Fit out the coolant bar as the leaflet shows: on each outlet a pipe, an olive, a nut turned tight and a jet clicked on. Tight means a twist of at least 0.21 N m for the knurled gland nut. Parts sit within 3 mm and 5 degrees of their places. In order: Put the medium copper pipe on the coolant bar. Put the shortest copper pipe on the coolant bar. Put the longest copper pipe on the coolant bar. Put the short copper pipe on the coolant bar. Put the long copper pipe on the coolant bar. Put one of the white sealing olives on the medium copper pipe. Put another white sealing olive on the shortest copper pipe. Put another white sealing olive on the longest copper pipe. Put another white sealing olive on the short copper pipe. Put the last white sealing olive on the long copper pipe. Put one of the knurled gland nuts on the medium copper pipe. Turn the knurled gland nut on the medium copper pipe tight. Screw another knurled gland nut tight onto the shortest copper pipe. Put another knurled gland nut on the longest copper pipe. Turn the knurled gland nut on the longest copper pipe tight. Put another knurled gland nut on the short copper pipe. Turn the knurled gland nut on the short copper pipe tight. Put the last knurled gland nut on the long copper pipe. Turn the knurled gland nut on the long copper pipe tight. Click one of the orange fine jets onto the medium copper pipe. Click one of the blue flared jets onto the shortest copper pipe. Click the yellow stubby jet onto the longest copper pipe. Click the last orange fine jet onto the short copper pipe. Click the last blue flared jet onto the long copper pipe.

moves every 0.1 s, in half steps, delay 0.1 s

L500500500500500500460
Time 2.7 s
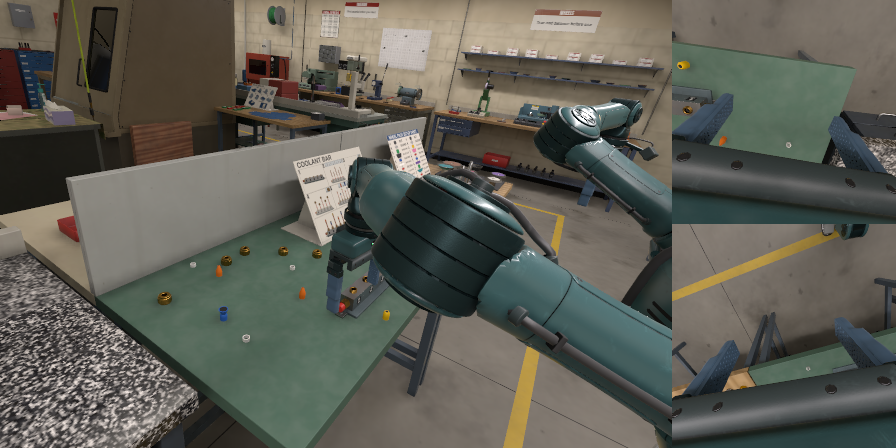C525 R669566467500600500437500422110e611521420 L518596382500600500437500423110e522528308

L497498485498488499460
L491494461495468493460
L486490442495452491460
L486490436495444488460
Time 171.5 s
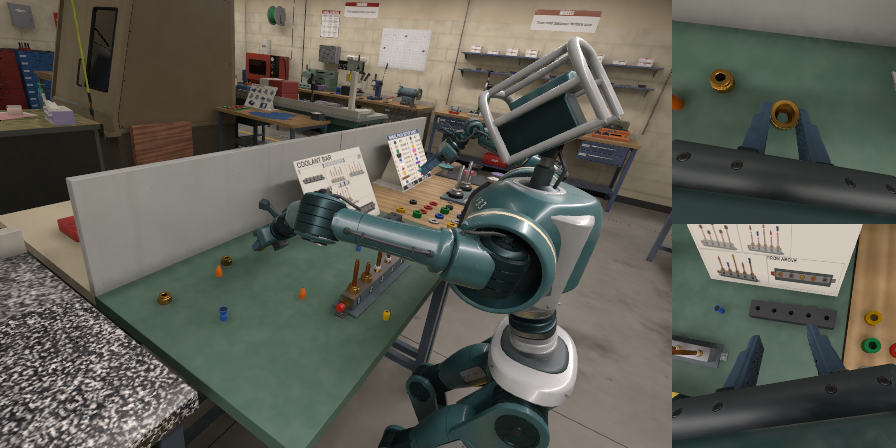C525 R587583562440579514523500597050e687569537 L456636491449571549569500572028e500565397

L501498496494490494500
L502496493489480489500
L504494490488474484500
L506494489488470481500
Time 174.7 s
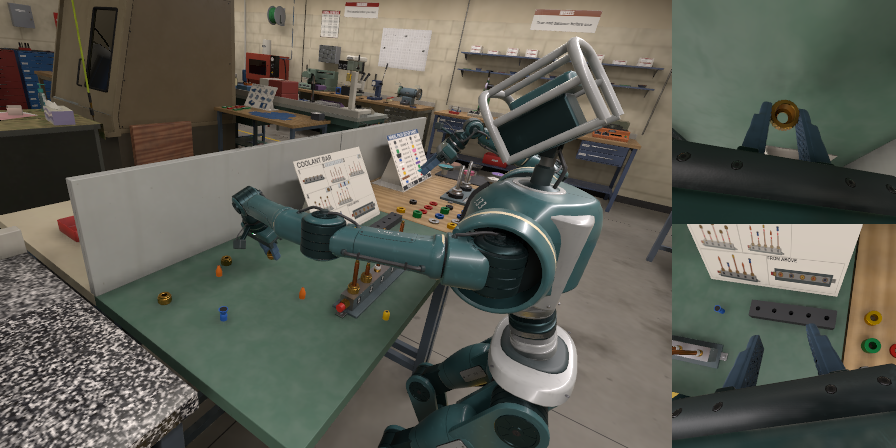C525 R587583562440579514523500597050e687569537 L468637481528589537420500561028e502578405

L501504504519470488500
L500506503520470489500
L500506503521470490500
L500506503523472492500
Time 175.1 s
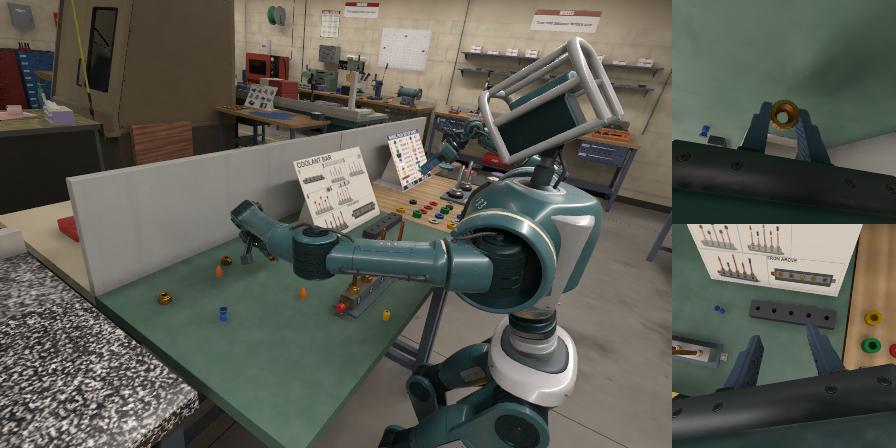C525 R587583562440579514523500597050e687569537 L469638482525580555409500541028e499581393

L499504501520474495500
L499506501516480496500
L500516500509488497500
L500528500
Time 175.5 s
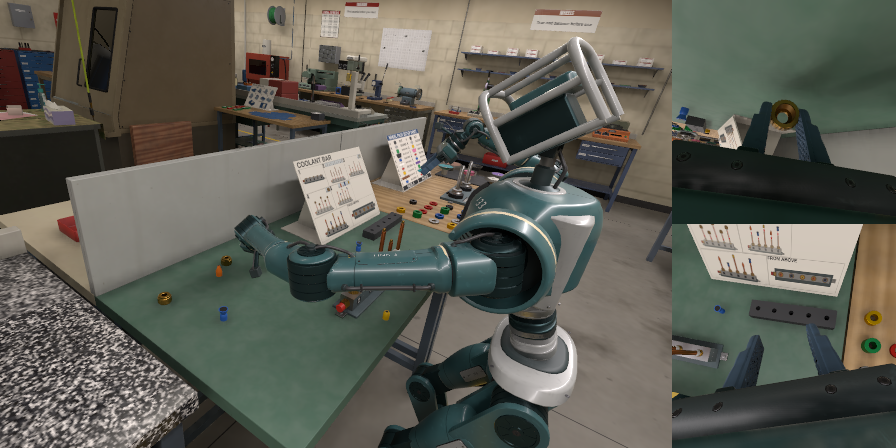C525 R587583562440579514523500597050e687569537 L469639482517571568403500525028e499585383

L500528500
L500522500
L500514500
L500508500
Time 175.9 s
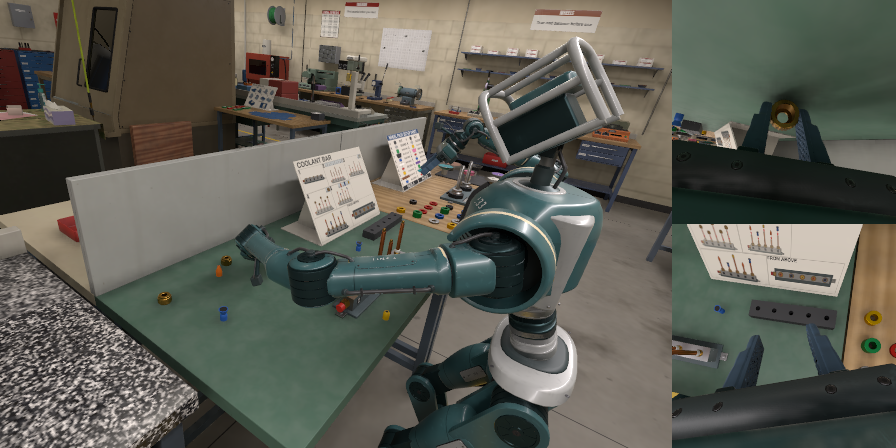C525 R587583562440579514523500597050e687569537 L468645482517571568403500524028e499588383

hold
hold
L500504500500500500526
hold
hold
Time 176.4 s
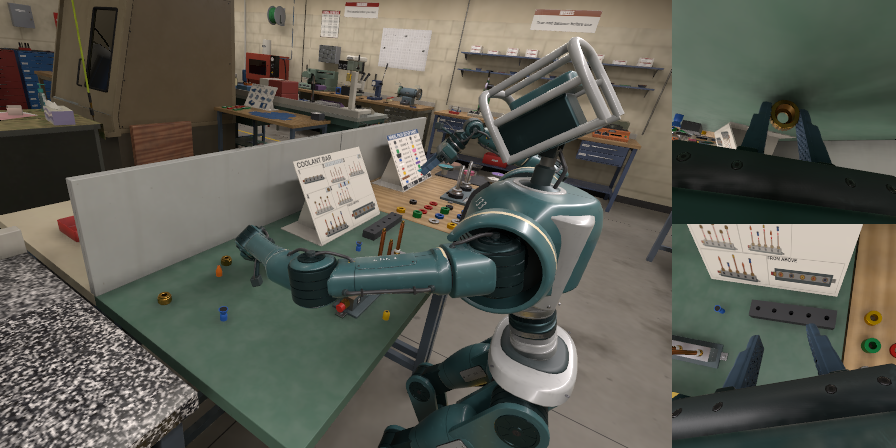C525 R587583562440579514523500597050e687569537 L469645482517571569403500524033e499589383

hold
hold
hold
L500486500
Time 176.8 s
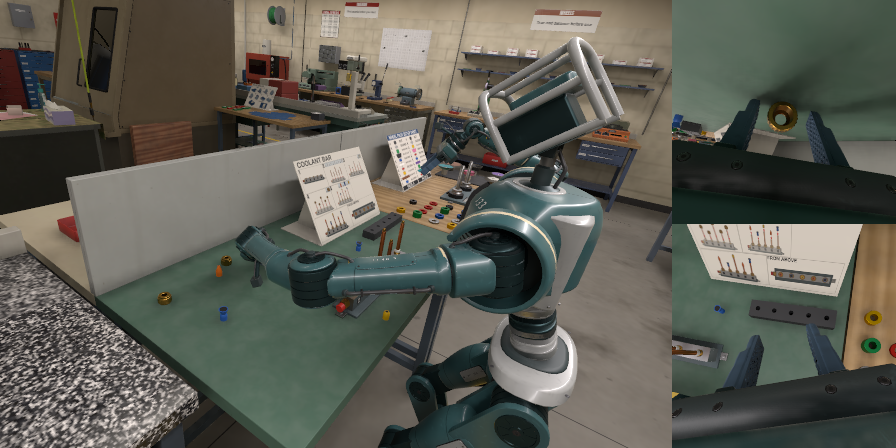C525 R587583562440579514523500597050e687569537 L468645482517571569403500524054e499589383

L500460500
L500444500493500501500e493456498
L501448499482500504500e493446513
L501462499473500507500e494444528
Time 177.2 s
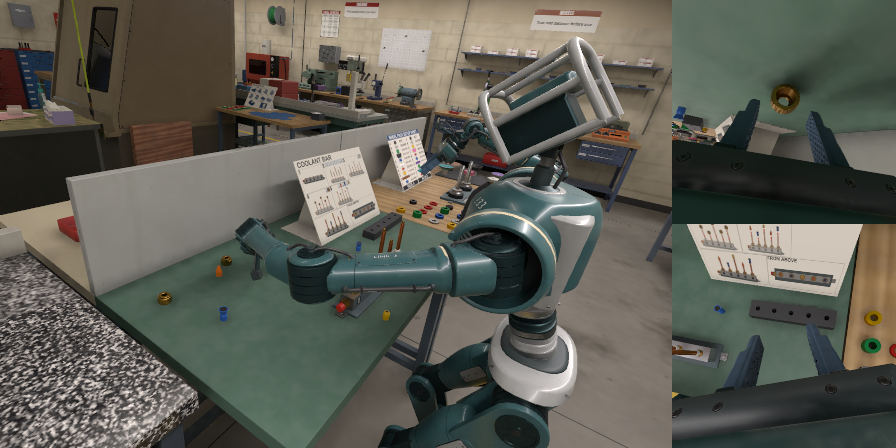C525 R587583562440579514523500597050e687569537 L468638482516572567403500524054e498584382

L500474500469500508500
L500482500466500508500
L500490500466500508500
L500502500469500508500
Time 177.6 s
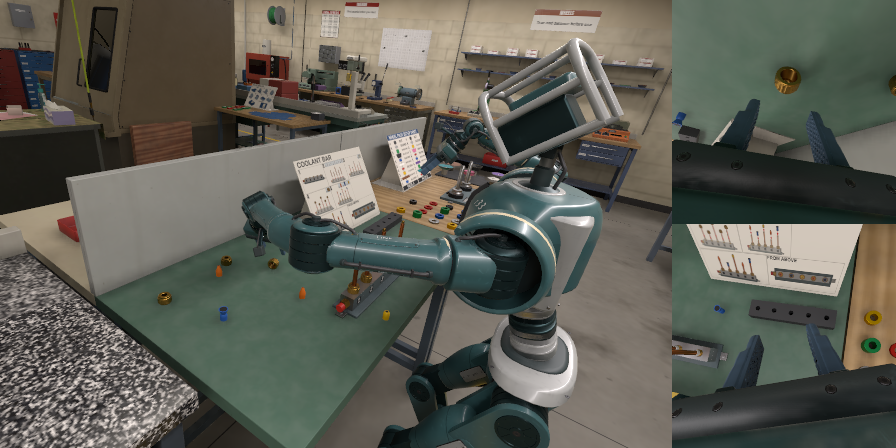C525 R587583562440579514523500597050e687569537 L469632482513586550403500524054e498573389

L499514499476500507500
L499516499484500504500
hold
hold
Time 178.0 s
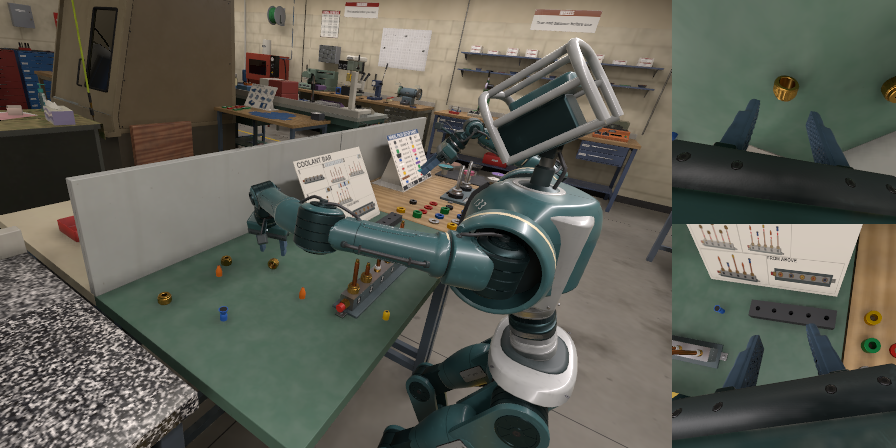C525 R587583562440579514523500597050e687569537 L468634482509594534403500524054e500570398

hold
L501516499
L503534500
L501544499
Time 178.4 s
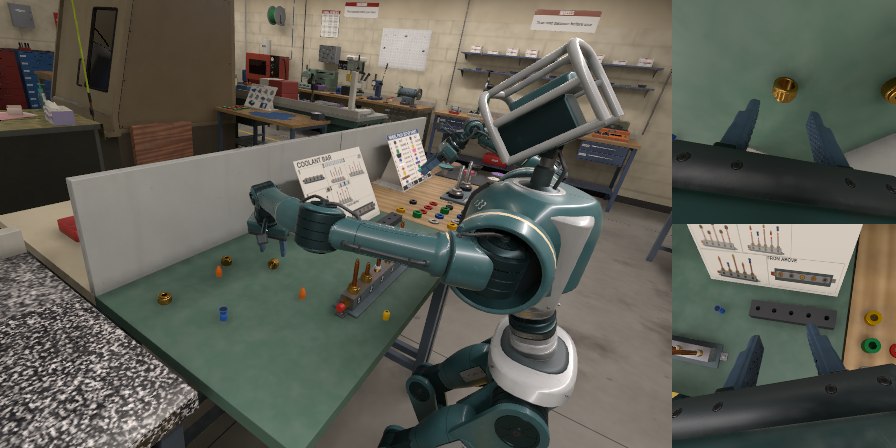C525 R587583562440579514523500597050e687569537 L468635482508594533403500524054e500570398

L500544500
L500540500
L503534500
L500518500
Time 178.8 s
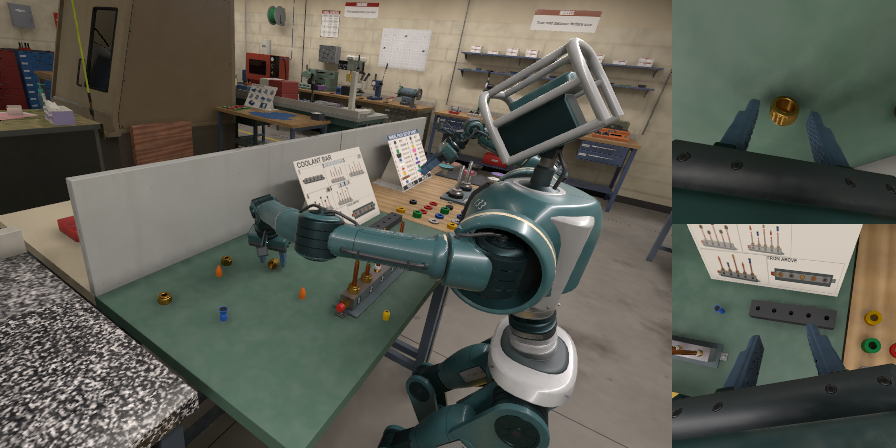C525 R587583562440579514523500597050e687569537 L469644482509594533403500524054e500575399

L500508500
hold
hold
L500500500500500500460
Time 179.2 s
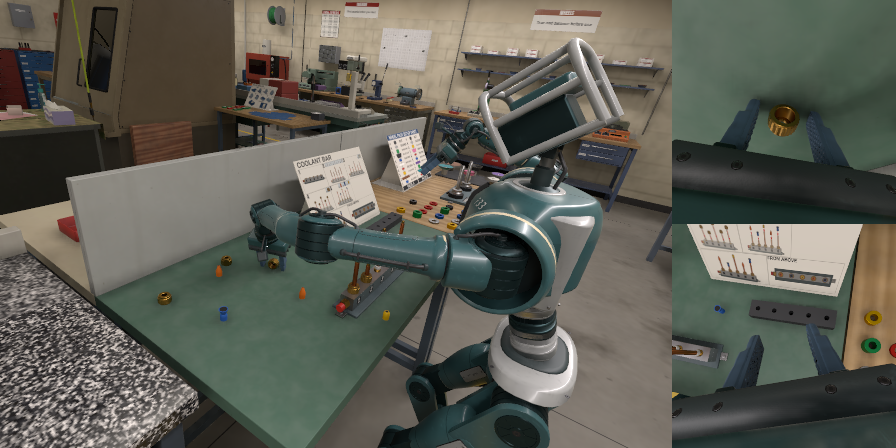C525 R587583562440579514523500597050e687569537 L469646482508594533403500524054e500576399

L500500500500500500460
L500500500499500501460
L500500500499500501460
L500500500500500500466
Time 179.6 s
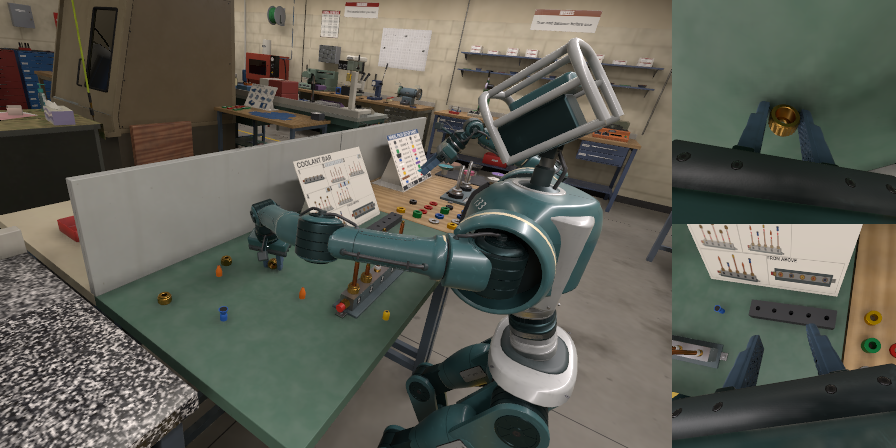C525 R587583562440579514523500597050e687569537 L469646482508594533403500524030e500576399

hold
L500494500
L500484500
L500466500
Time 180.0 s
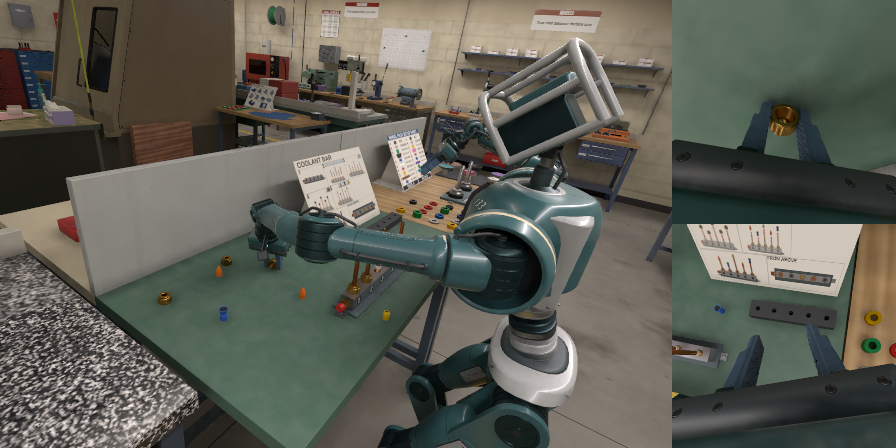C525 R587583562440579514523500597050e687569537 L469646482508594533403500524029e500576399

L500448500
L499448501
L501472501
hold
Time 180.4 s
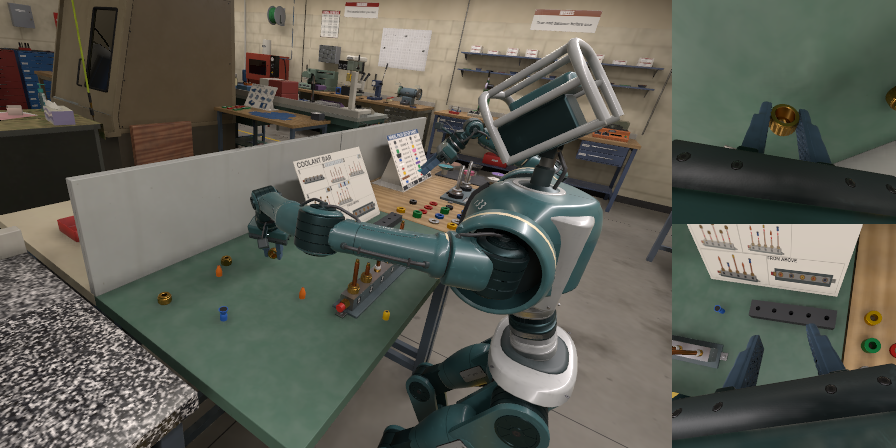C525 R587583562440579514523500597050e687569537 L469637482508594533403500524029e500572398

hold
hold
L504502496500510500500
L511506492500520500500
L516508490500528500500
